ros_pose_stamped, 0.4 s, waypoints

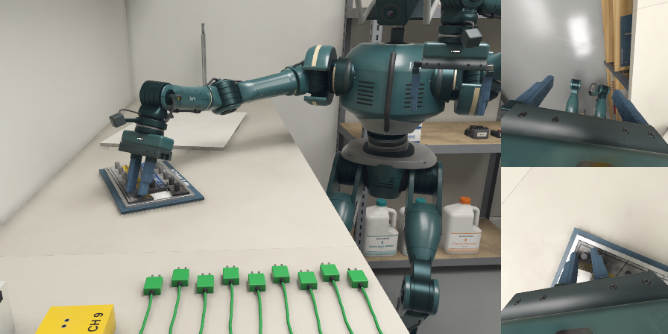R 659 -475 37, 40 -6 -91, -15 -99 0, 24. L 481 129 226, 0 0 -100, 0 -100 0, 110. Base. Camera 1433 73 391, -89 -33 -31, -35 94 0
right_pose: {position: {x: 0.6591, y: -0.4755, z: 0.0371}, orientation: {x: 0.976, y: -0.073, z: 0.206, w: 0.018}}
right_gripper: {position: 0.0240}
left_pose: {position: {x: 0.4807, y: 0.1291, z: 0.2256}, orientation: {x: 1.000, y: 0.000, z: 0.000, w: 0.000}}
left_gripper: {position: 0.1100}
base: {forward: 0.0000, left: 0.0000, turn_left: 0.000}

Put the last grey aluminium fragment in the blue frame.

right_pose: {position: {x: 0.6496, y: -0.4793, z: 0.0657}, orientation: {x: 0.975, y: -0.078, z: 0.207, w: 0.018}}
left_pose: {position: {x: 0.4806, y: 0.1292, z: 0.2257}, orientation: {x: 1.000, y: 0.000, z: 0.000, w: 0.000}}
base: {forward: 0.0002, left: 0.0000, turn_left: 0.000}
